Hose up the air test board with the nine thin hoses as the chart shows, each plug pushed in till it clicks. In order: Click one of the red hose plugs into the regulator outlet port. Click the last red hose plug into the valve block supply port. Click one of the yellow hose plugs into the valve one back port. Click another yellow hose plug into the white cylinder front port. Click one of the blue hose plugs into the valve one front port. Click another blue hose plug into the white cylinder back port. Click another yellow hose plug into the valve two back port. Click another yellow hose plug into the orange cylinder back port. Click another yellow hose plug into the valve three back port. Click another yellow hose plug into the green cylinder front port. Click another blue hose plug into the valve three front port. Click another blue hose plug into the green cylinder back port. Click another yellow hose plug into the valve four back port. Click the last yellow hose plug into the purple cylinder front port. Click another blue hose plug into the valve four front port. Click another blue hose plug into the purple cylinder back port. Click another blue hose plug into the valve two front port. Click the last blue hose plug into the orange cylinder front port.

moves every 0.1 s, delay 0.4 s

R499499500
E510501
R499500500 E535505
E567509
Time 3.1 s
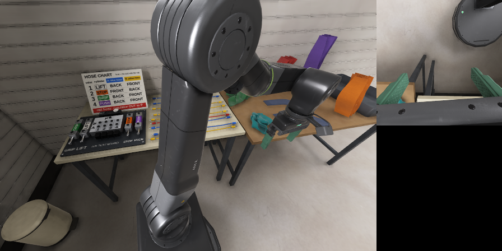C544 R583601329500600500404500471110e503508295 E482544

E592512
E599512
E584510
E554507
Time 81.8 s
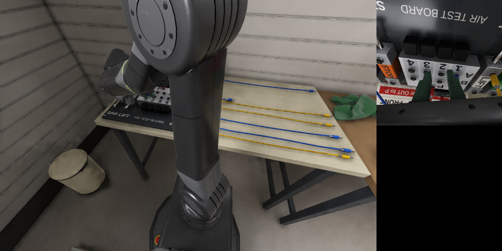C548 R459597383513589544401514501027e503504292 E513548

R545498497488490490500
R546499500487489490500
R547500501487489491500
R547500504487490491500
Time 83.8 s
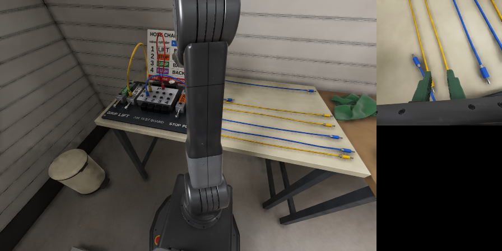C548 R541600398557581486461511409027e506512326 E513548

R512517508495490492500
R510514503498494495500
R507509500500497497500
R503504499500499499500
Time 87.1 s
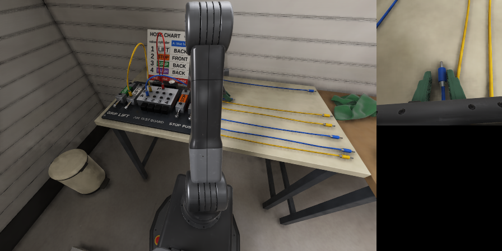C548 R560621409574568503504500400027e510520340 E513548

hold
hold
R500493499
R499486498500501501500
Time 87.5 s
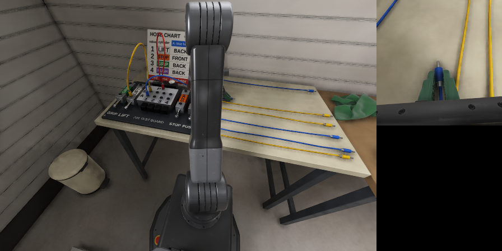C548 R560621409574568503504500400014e510520340 E513548

R493479492502504502500
R486473486503508504500
R477471479504512506500
R470473474505515507500
R464477471506516507500
R462480471506516507500
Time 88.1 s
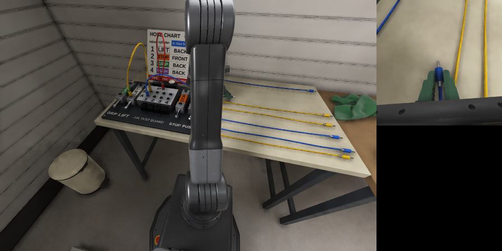C548 R558614407572569502500502400014e509516333 E513548

R460483472507516507500
R458484473508516506500
R456485474508516506500
R455487476508515506500
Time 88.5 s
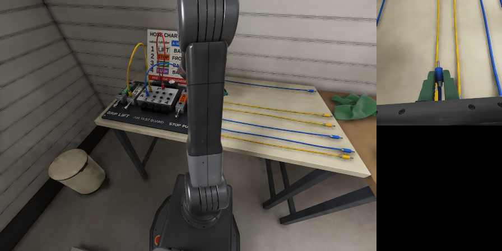C548 R544603396564576493478510403014e506510320 E513548

R454489478509515506500
R452490479510515506500
R450491481510515505500
R449493483510514505500
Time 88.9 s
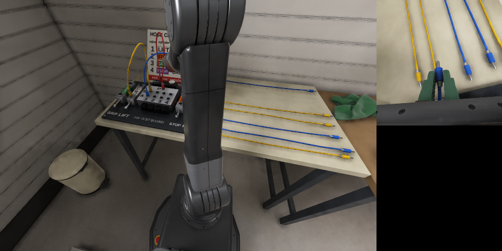C548 R525596385555583489455519413014e504506309 E513548

R448495486510514505500
R448495488511514505500
R447497490511513505500
R447498492511513505500
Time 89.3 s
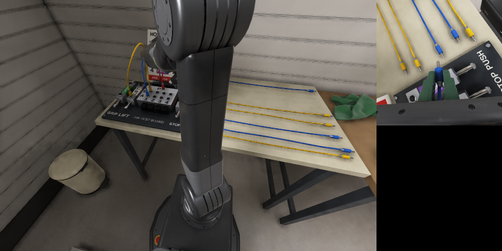C548 R506592378548587491438526426014e503505302 E513548

R447499494511513505500
R446500497511513505500
R446501499512513505500
R446502502512514505500
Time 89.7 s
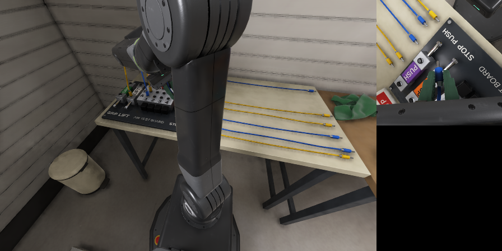C548 R480590372540592498421533448014e499505298 E513548

R447503504511514505500
R448504506511514504500
R449505509511514504500
R450505512511514504500
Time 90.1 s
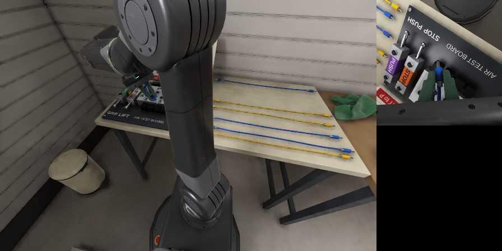C548 R457590371534594507411535471014e491507300 E513548

R453505515511514504500
R455505516511515503500
R458505519510515503500
R461506522510515503500
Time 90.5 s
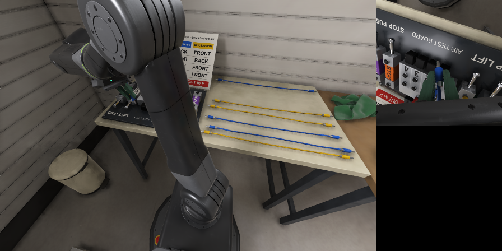C548 R436591374532594515406533493014e481510304 E513548

R465505526510515503500
R470504529509515502500
R477503533509516501500
R484503536509516501500
